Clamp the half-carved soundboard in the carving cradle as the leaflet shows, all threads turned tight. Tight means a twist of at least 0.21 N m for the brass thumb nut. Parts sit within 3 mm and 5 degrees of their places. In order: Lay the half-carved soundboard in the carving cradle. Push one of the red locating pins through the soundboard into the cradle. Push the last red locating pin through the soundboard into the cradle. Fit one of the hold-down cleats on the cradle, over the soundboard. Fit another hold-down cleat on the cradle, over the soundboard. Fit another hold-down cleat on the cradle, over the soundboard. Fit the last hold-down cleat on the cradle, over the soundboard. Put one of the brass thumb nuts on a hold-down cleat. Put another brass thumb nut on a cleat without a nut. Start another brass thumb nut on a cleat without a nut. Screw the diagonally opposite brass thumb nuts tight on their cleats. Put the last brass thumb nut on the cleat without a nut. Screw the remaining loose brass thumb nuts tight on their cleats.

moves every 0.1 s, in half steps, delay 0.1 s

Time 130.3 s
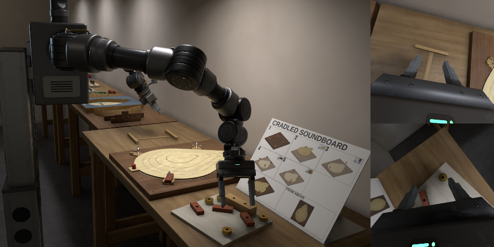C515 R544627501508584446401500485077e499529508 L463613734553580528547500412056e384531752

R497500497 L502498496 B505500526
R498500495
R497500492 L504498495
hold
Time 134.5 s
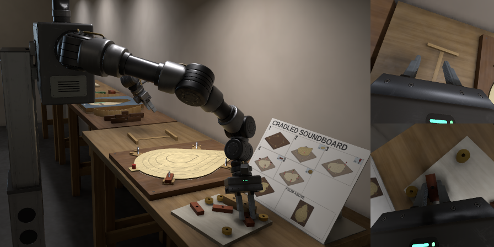C515 R551643507512584447402500479024e507542522 L456613739552580532552500415056e373532753

R500496500
R500480500
R499458502
R495434507500498500500
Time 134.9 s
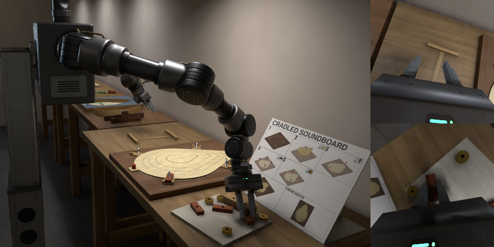C515 R551641507512584447402500479023e507541521 L456613739552580532552500415056e373532753

R489420517500496500500
R472428547500490500500
R456450577499486502500
R447474597499480502500e511470537
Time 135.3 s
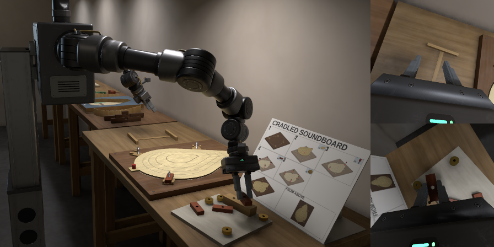C515 R548627513515584448403501474023e507531516 L456612739552580532552500415056e373532753

R447490608499478502500e514470560
R451498610499478502500e515476575
R456500614499476502500e513482585
R467498618502474501500e508480601
